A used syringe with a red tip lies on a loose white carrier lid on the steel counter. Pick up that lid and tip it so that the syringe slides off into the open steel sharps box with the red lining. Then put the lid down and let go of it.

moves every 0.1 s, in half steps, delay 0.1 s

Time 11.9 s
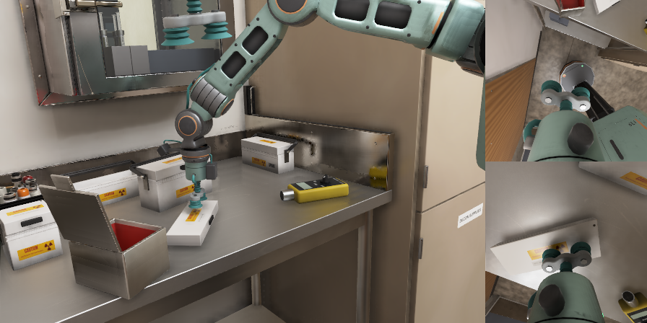C515 R469581469493600502513499599040e528468451 L486497356501599516577489563040e535431292

R534428489510500535500
R539430488511500534500
R539436488511500530500
R531452491507500522500
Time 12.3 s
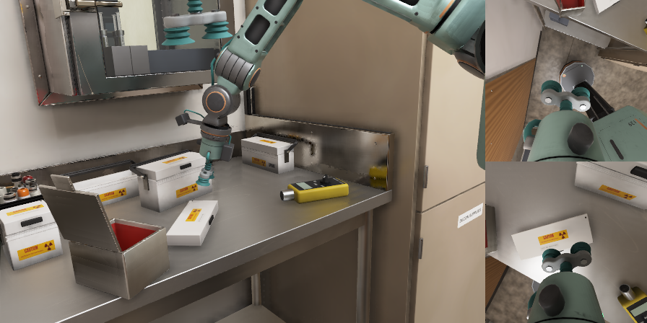C515 R476566467469595509514495599040e537450449 L486496355501599516577489563040e535431292

R522468493503500513500
R510486497501500504500
R503496500
hold
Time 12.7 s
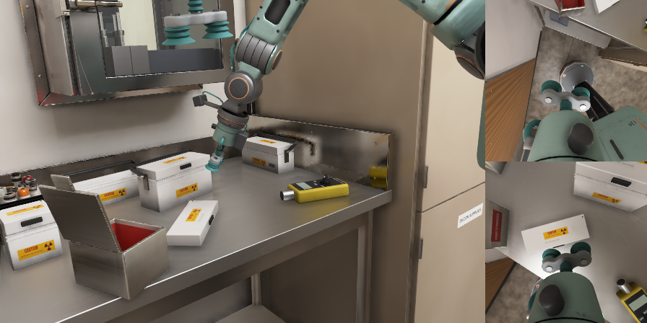C515 R481560465461591512514494599040e541445448 L486496355501599516577489563040e535431292

hold
hold
hold
R500498497
R499498496
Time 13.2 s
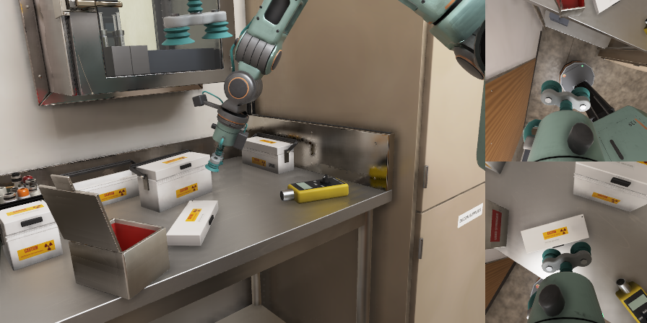C515 R480560466461591512514494599040e541445448 L486496355501599516577489563040e535431292

hold
R499500498
hold
hold
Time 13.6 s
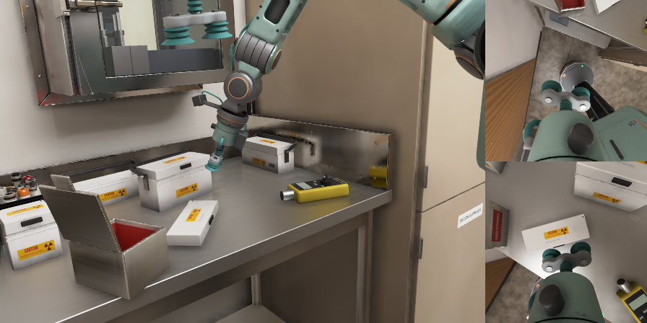C515 R480560465461591512514494599040e541445448 L486496355501599516577489563040e535431292

hold
hold
hold
hold
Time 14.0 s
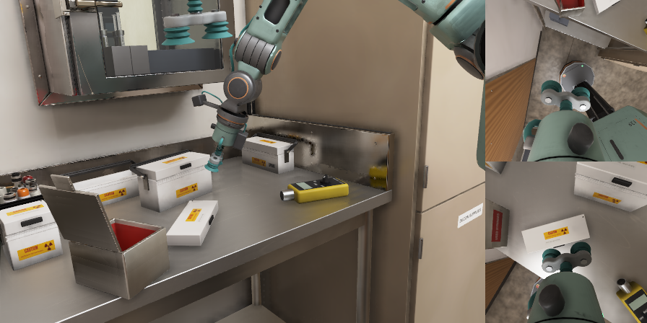C515 R480560465461591511514494599040e541445448 L486496355501599516577489563040e535431292

hold
hold
hold
hold
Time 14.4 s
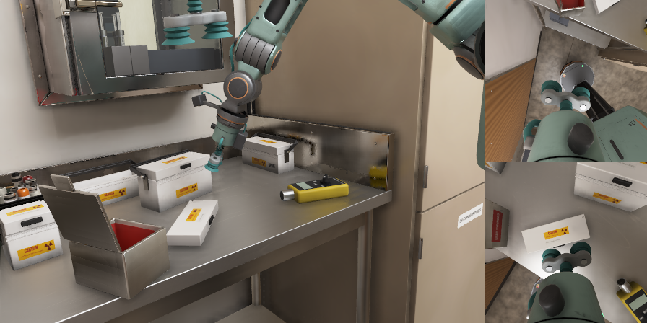C515 R480560465461591511514494599040e541445448 L486496355501599516577489563040e535431292

done
